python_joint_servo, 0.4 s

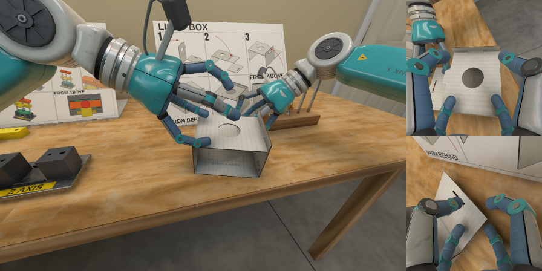R joints 46 34 -35 82 -96 69 -38, 536 -110 34, 10 69 -72, -27 -67 -69, 45, tips 0 -29 123, 29 0 123, 0 29 123, -29 0 123. L joints 37 29 -39 118 -115 59 -79, 396 -21 118, 15 -85 -51, -86 -37 36, 85, tips 0 49 123, 49 0 123, 0 -49 123, -45 0 123. Torso joints 404. Base. Head 0 32. Camera 166 0 218, 85 0 -53, -1 -100 0
right.servo_j([0.801, 0.599, -0.612, 1.429, -1.677, 1.200, -0.669])
right.gripper.move(0.045)
right.move_thumb(0.000, -0.029, 0.123)
right.move_index(0.029, 0.000, 0.123)
right.move_middle(0.000, 0.029, 0.123)
right.move_ring(-0.029, 0.000, 0.123)
left.servo_j([0.653, 0.508, -0.679, 2.068, -2.014, 1.033, -1.376])
left.gripper.move(0.085)
left.move_thumb(0.000, 0.049, 0.123)
left.move_index(0.049, 0.000, 0.123)
left.move_middle(0.000, -0.049, 0.123)
left.move_ring(-0.045, 0.000, 0.123)
torso.move(0.404)
base.move(0.000, 0.000, 0.000)
head.move(-0.005, 0.553)

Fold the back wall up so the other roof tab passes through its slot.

right.servo_j([0.826, 0.569, -0.626, 1.408, -1.682, 1.197, -0.662])
right.gripper.move(0.044)
left.servo_j([0.679, 0.490, -0.665, 1.995, -1.942, 1.060, -1.336])
left.move_ring(-0.055, 0.000, 0.123)
